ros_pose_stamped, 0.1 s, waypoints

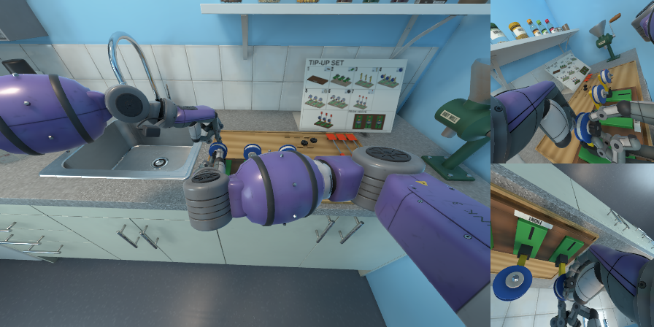R 499 94 121, 100 0 4, 4 43 -90, 21, tips 16 28 124, 24 63 125, 7 64 125, -10 40 65. L 544 98 144, 15 -33 -93, -60 72 -35, 0, tips 21 -44 80, 17 -50 125, 6 -44 74, -10 -40 66. Base. Head 2 44. Camera 161 4 424, 72 3 -69, 4 -100 0
right_pose: {position: {x: 0.4990, y: 0.0944, z: 0.1214}, orientation: {x: -0.367, y: 0.586, z: -0.384, w: 0.612}}
right_gripper: {position: 0.0208}
right_thumb: {thumb_x: 0.0158, thumb_y: 0.0280, thumb_z: 0.1241}
right_index: {index_x: 0.0239, index_y: 0.0632, index_z: 0.1249}
right_middle: {middle_x: 0.0066, middle_y: 0.0642, middle_z: 0.1246}
right_ring: {ring_x: -0.0100, ring_y: 0.0402, ring_z: 0.0655}
left_pose: {position: {x: 0.5443, y: 0.0978, z: 0.1435}, orientation: {x: -0.328, y: 0.927, z: -0.182, w: 0.015}}
left_gripper: {position: 0.0000}
left_thumb: {thumb_x: 0.0212, thumb_y: -0.0442, thumb_z: 0.0805}
left_index: {index_x: 0.0168, index_y: -0.0503, index_z: 0.1252}
left_middle: {middle_x: 0.0060, middle_y: -0.0438, middle_z: 0.0742}
left_ring: {ring_x: -0.0101, ring_y: -0.0404, ring_z: 0.0662}
base: {forward: 0.0000, left: 0.0000, turn_left: 0.000}
head: {pan: 0.036, tilt: 0.766}

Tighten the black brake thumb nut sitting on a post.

right_pose: {position: {x: 0.4996, y: 0.0940, z: 0.1211}, orientation: {x: -0.339, y: 0.606, z: -0.354, w: 0.627}}
right_gripper: {position: 0.0058}
right_thumb: {thumb_x: 0.0155, thumb_y: 0.0346, thumb_z: 0.1225}
right_index: {index_x: 0.0230, index_y: 0.0597, index_z: 0.1242}
right_middle: {middle_x: 0.0066, middle_y: 0.0624, middle_z: 0.1234}
right_ring: {ring_x: -0.0100, ring_y: 0.0402, ring_z: 0.0629}
left_pose: {position: {x: 0.5439, y: 0.0972, z: 0.1355}, orientation: {x: -0.331, y: 0.928, z: -0.171, w: 0.011}}
left_thumb: {thumb_x: 0.0216, thumb_y: -0.0444, thumb_z: 0.0807}
left_index: {index_x: 0.0167, index_y: -0.0541, index_z: 0.1254}
left_middle: {middle_x: 0.0057, middle_y: -0.0438, middle_z: 0.0747}
left_ring: {ring_x: -0.0098, ring_y: -0.0405, ring_z: 0.0659}
base: {forward: 0.0001, left: 0.0000, turn_left: 0.000}
head: {pan: 0.032, tilt: 0.765}
